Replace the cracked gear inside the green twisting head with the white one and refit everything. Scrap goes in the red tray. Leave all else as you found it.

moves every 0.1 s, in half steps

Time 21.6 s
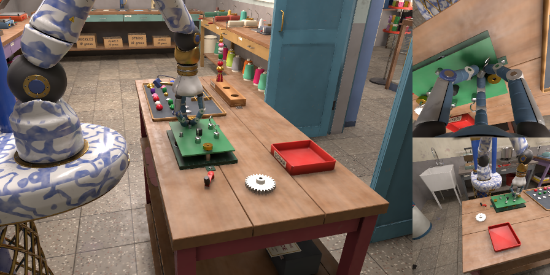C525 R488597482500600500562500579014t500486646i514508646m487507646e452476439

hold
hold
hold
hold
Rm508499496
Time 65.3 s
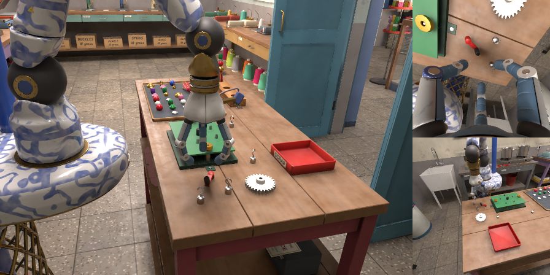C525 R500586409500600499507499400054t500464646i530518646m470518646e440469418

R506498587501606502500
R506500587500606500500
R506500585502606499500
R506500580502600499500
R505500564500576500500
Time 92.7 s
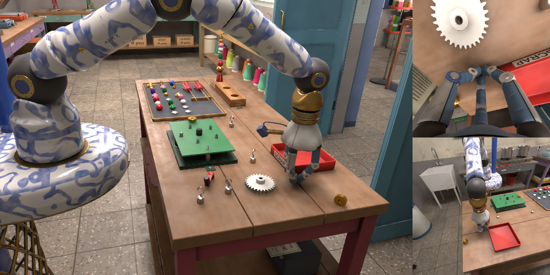C525 R556604419500600499562500578001t500491647i506504647m492504646e484504411

R540450461500496494500t500478500i519512500m482510500
R562460441499494490500t500484500
R573478429498494488500i509505500m492505500
R570494432498494488500
R555500445498496488500t500501500
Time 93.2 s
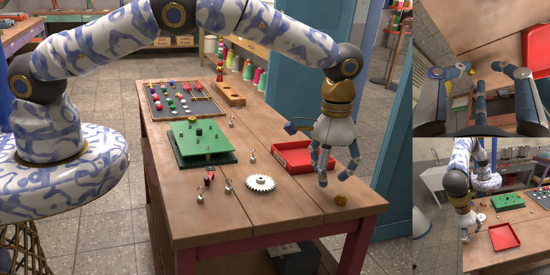C525 R571596404508600499558496581043t500470647i525515647m475514646e488512406

R538500462499498492500t500501500
R518500483i500499500
hold
R500500500499500498500
hold
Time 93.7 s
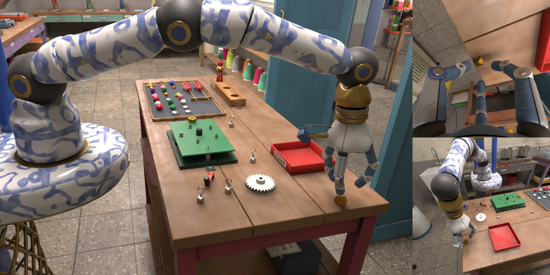C525 R576596399512599499557495582043t500471647i526515647m474514646e490517404

hold
hold
R497512499502510499500i498499499m501500500
R497526497502518499500t500505499i493496498m506497499
R501534496502514499500t500502500i498499500m502499500
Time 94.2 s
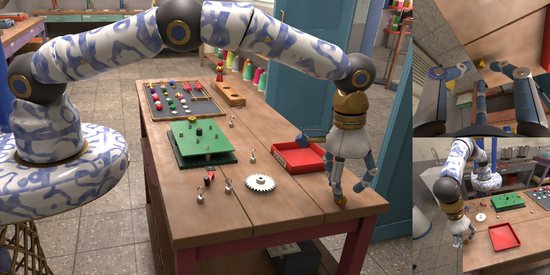C525 R576600398512599498563494577036t500473646i522513646m477513646e490517404

R504536499t500504499i495497499m505497499
R504532501t500499501i502501501m499501501
R503524501
R502514499
R500508500
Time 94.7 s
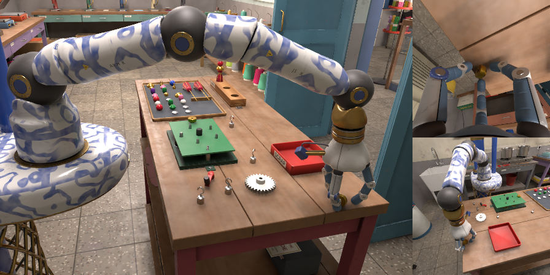C525 R577606398512599499564493576038t500473647i523513647m477513647e491522404

R500504500
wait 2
Rt500506500i495497500m505497500
Rt500512500i490494500m510494500
Rt500504499i496498499m504497499
Rt500507497i491495496m509495496
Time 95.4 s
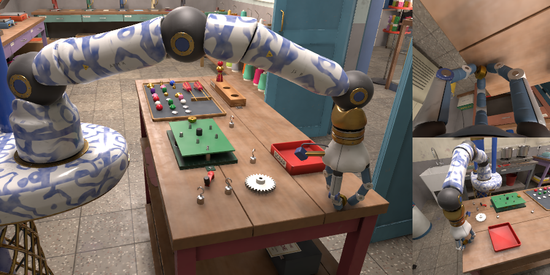C525 R577607398512599499564493576022t500481647i517510647m483510647e491522404

Rt500509496i488493494m512493494
hold
hold
hold
hold
hold
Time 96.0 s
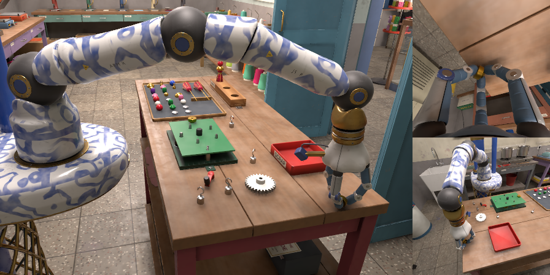C525 R577607398512599499564493576013t500484645i512507644m488507645e491522404

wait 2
R500498500
R500494500
R495488504496498501500
R489482510492492501500
R483482518486482503500
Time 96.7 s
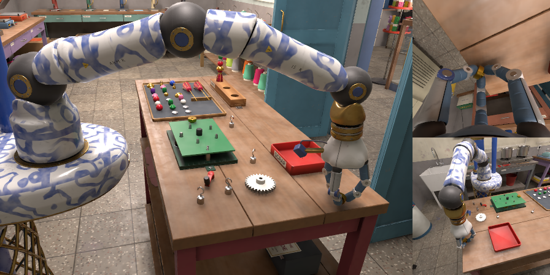C525 R576605399512599496562496578013t500484645i512507644m488507645e490519405

R477486527479472505500
R474494530475468508500
R475498532474468511500
R474500530474466511500
R475500532475466513500
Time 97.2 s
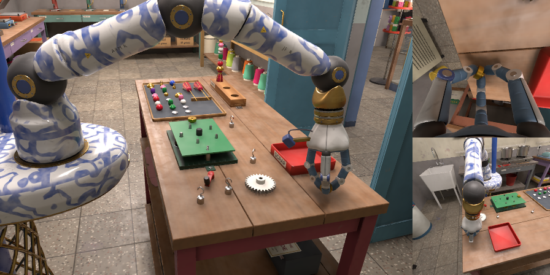C525 R570603406508598480540515590013t500484645i512507644m488507645e489512415

R474500530475468515500
R474504530476468517500
R474508528476470517500
R474514524476470517500
R481520517480474515500
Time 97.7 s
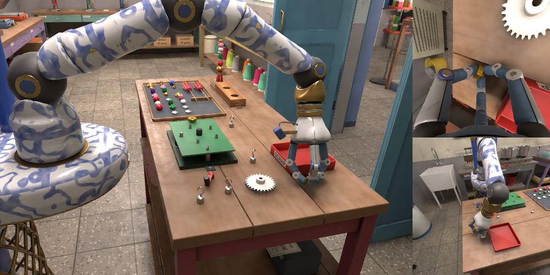C525 R563604413504591458505542591013t500484645i512507644m488507645e488512427

R487520506487484511500
R495516498494492506500t500507497i493496497
R498510494
R498510494
hold
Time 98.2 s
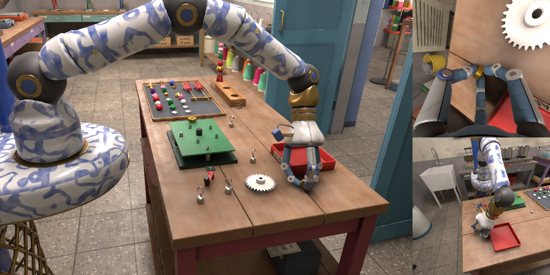C525 R561607414503588453495547588012t500484646i512506644m488505644e489514429

Rt500508496i494497498m507499497
hold
hold
R501506496t500504498i497499499m504499499
R501502496t500499500i500499500m500499500
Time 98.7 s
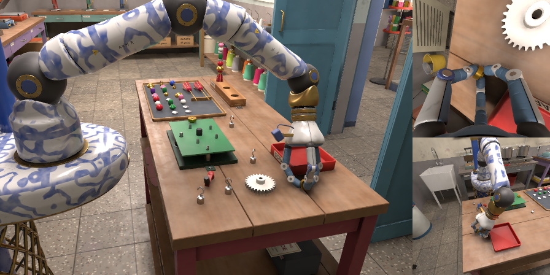C525 R561607414503588453495547588013t500484645i512506644m487506644e489514429

R501500496t500499500i501500500m499500500
R501498496t500499500i501501500m499501500
R499496498t500498500i502501500m498501500
R500496500t500497500i502502500m498501500
R500496500t500491500i509505501m492505501
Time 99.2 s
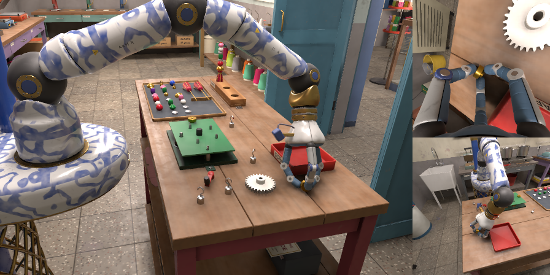C525 R561606413502588453495547588018t500481646i514507644m485507644e489514429

R500496500t500489501i511507502m490508502
R500496500i510506502m491507502
R500496500i507505501m494505501
R500496500i506504501m495504501
R500494500m495504501
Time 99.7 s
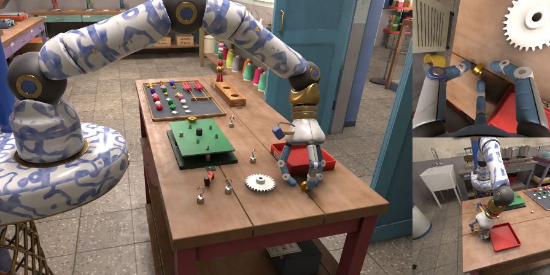C525 R561605414502588453495547588043t500470647i526515646m475514646e488513429

R500486500i503502501m497503501
R499476498504500499500i500500501m500500501
R499474498521504499500i499500500m501499500
R501476497536506500500
R502476495542508500500
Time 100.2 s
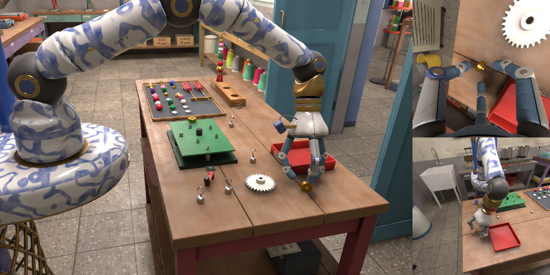C525 R561600414502594465497535594047t500469647i527516647m473516647e487508423

R501478496544508500500
R502478495544508500500
R502478493540506501500
R501486496525504500500
hold
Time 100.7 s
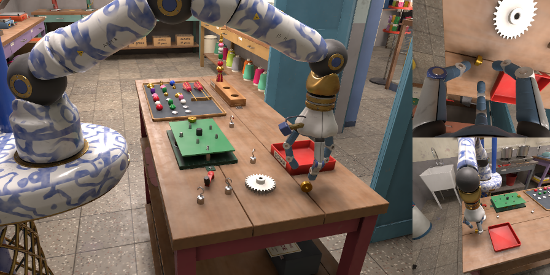C525 R561595413501600499503501600046t500469647i527516647m473516647e484506407

hold
hold
hold
hold
R499500479501496502500t500504500i498499500m503499500
R498504458501494502500t500506500i496497500m505497500
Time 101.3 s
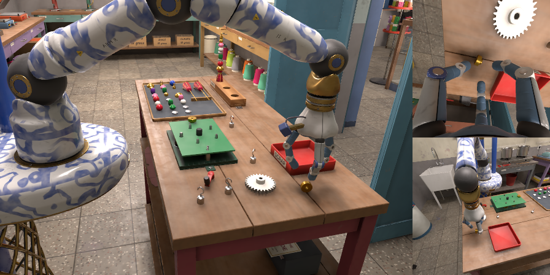C525 R561596412500600499502501600045t500470647i527516646m473515647e484506406

R499512454502494499500t500506500
R498516463500494500500t500506500i496497500m505497500
R499512477t500506500i496498500m505497500
Rt500506500i496498500m505497500
Rt500506500i496498500m505497500
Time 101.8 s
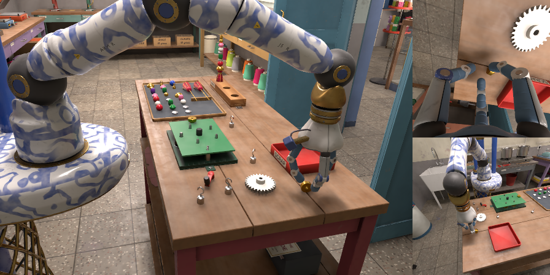C525 R561598404500600500498500600029t500479647i522512647m480511647e485508402

Rt500506500i496498500m505497500
Rt500506500i496498500m505497500
Rt500506500i496498500m505497500
Ri496497500m505497500
Ri496497500m505497500
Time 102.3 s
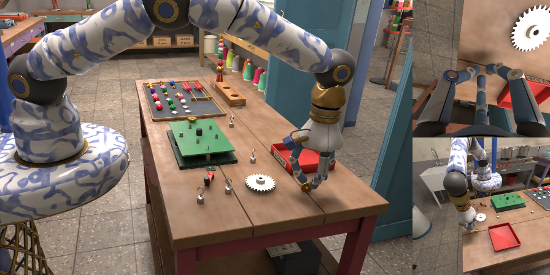C525 R561598404500600500498500600012t500489647i515509647m488507647e484508402

Ri496497500
R500506500i495498500
R500516500i495498500
R500524500
R500522500
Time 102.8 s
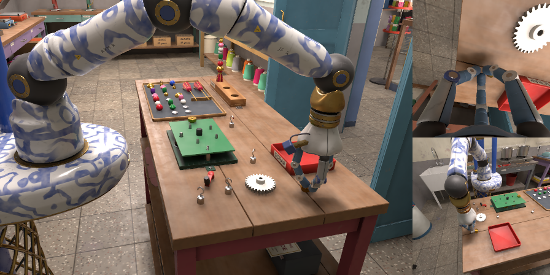C525 R561601404500600500498500600004t500490647i509505647m491505647e485509402

R499514503
R499506509
R500500513
R501498515
R498500513
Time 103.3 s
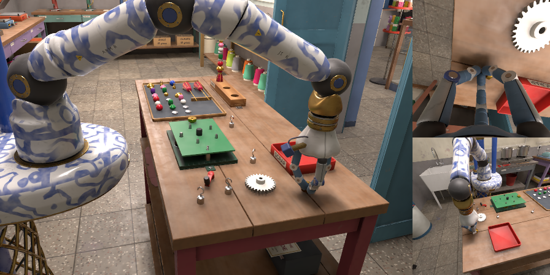C525 R561603406500600500498500600004t500490647i508505647m491505647e486510403

R498500513
R500500513
R501500515
R499500515
R499500515
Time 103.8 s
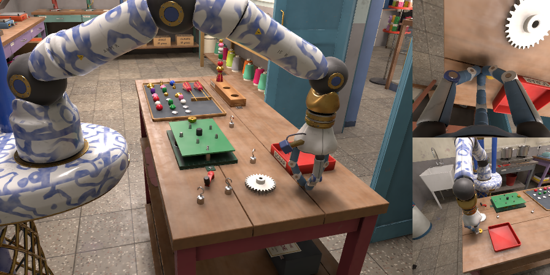C525 R561603410500600500498500600004t500490647i508505647m491505647e486509405

R498500513
R500500513
R500498513
R500498513
R499500511
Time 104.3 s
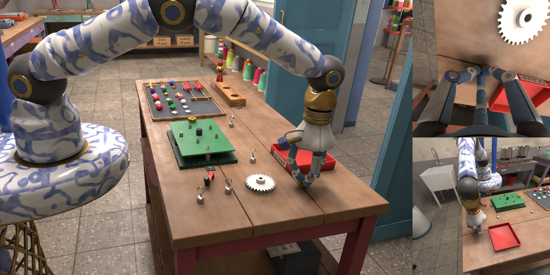C525 R561603413500600500498500600004t500490647i508505647m491505647e486509406

R500500506
R499498503
R500494500
R500490500
R500484500
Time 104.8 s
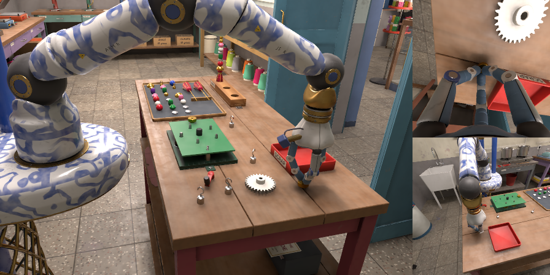C525 R561603414500600500498500600004t500490647i508505647m491505647e486508407

R500484500
hold
hold
hold
R496476501t500496500i504502500m496502500
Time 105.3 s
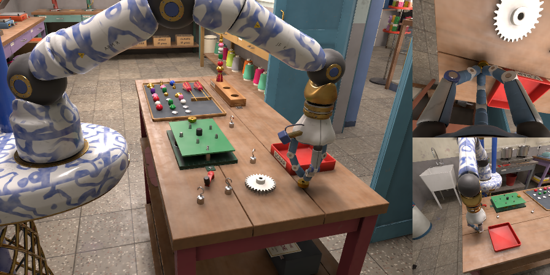C525 R561600414500600500498500600004t500490647i508505647m491505647e486508407

R494452506500506500500t500490500i509505500m491505500
R479440520500538500500t500485500i513507500m487508500
R466438535501572502500t500483500i516509500m485509500
R452454550501594502500t500484500i515509500m485509500
R442476560501602502500
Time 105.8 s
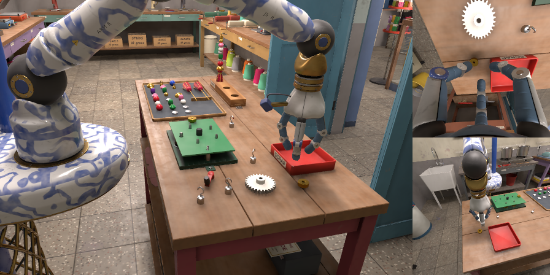C525 R554587421501600500543500590043t500470647i525514647m475514647e478495413

R438490566501606504500
R436496566499606504500
R436500566499604503500
R435500564501604502500
R435500564501606502500
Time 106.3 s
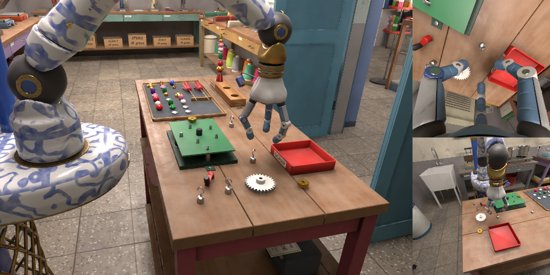C525 R537585440501600500599499514055t500465647i530518647m469518647e466484427

R437500564499606504500
R438500566499606503500
R436498566501606502500
R436498566501606502500e459482533
R435500564501606502500
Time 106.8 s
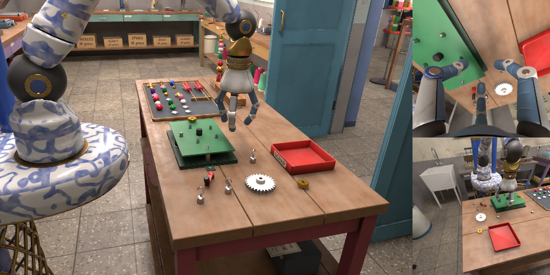C525 R521585456500600500573500431055t500465647i530518647m469518647e454478438

R437500564499604503500
R437498564499606503500
R436500566499606503500
R438500566500606500500
R438500566500606500500
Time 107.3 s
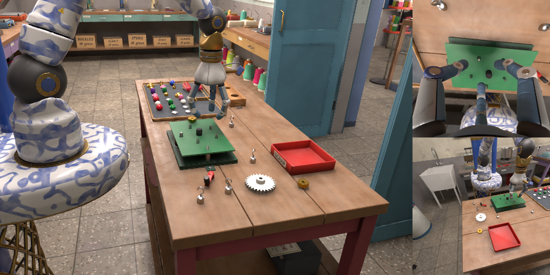C525 R504585474500600500483500401055t500465647i530518647m469518647e443475448

R439500563501602502500
R448500552499586503500
R462500538498564501500e467502528
R480500522500536500500e477504520
Re491502510
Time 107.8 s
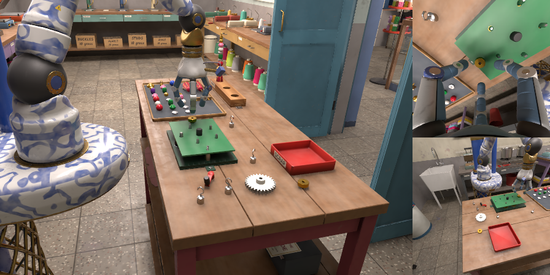C525 R491585488500600500418500442055t500465647i530518647m469518647e433475455

hold
hold
hold
R502512499t500504500i498498500m503498500
R502524499t500506500i496497500m505497500e502514525
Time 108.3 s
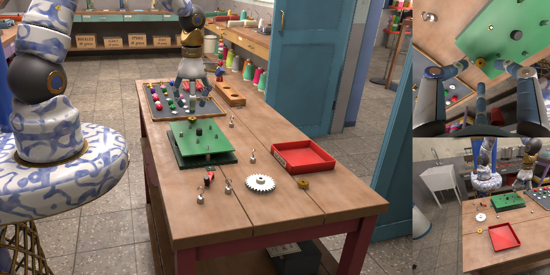C525 R491586488500600500418500443055t500465647i530518647m469518647e434476456

R503534501t500506500e499520534
R503538501t500506500i496498500m505497500
R502534499t500506500i496498500m505497500
R499528498t500506500i496498500m505497500
R500518500t500506500i496498500m505497500
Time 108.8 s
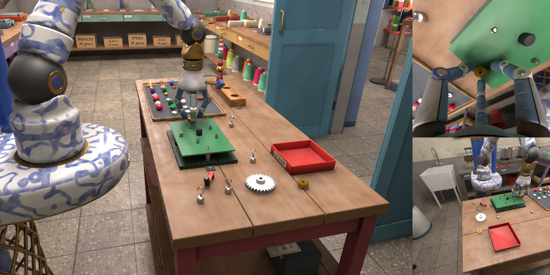C525 R491595488500600500418500443038t500475647i525514647m477514647e435480463

R500510500t500506500i496498500m505497500
Rt500506500i496497500m505497500
Rt500506500i496497500m505497500
Rt500501499i496497500m501500499
Rt500500499i495498500
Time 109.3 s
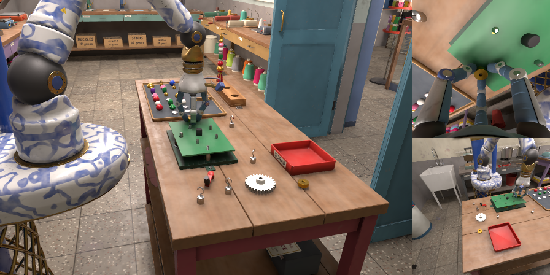C525 R491597489500600500418500443025t500481648i519511647m482511648e435480463

Ri495498500
Ri495498500
Rt500507497i493496497m507495497
R500500500500496500500t500519491i480488487m522487488
R500500500500474500500t500528483i469482475m533481476
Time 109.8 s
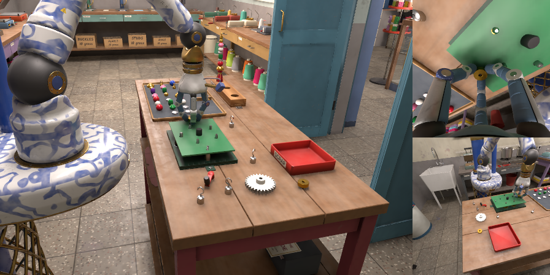C525 R491597488500600500419500442021t500481647i514508646m482510646e436480463

R500500500500446500500t500523487i475485481m527484482
R498498501500416500500t500524487i474484481m528484481
R498498501500396500500t500526485i472482477m531482477
R498498501500386500500t500529482i468481473m534480473
R497498499500382500500t500530481i467480471m535479472
